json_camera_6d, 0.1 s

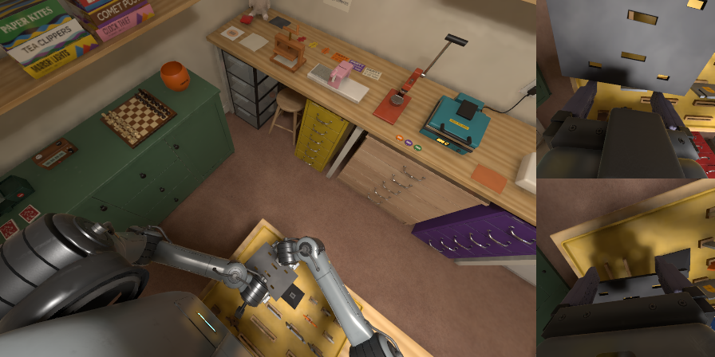R 68 328 840, 1 40 91, 70 65 -30, 94. L -45 429 796, -1 41 91, 70 65 -29, 94. Base. Head 39 66. Camera 1054, 0 -41 -91
{"right": {"position": [0.068, 0.328, 0.840], "rotation": [0.716, -0.642, 0.274, 0.698, 0.652, -0.297], "gripper": 0.094}, "left": {"position": [-0.045, 0.429, 0.796], "rotation": [0.716, -0.634, 0.292, 0.698, 0.654, -0.291], "gripper": 0.094}, "base": [0.000, 0.000, 0.000], "head": [0.676, 1.151]}

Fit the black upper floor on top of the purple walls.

{"right": {"position": [0.066, 0.331, 0.839], "rotation": [0.714, -0.639, 0.284, 0.700, 0.650, -0.296], "gripper": 0.094}, "left": {"position": [-0.041, 0.426, 0.797], "rotation": [0.714, -0.640, 0.283, 0.700, 0.652, -0.291], "gripper": 0.093}, "base": [-0.003, -0.032, 0.000], "head": [0.676, 1.151]}
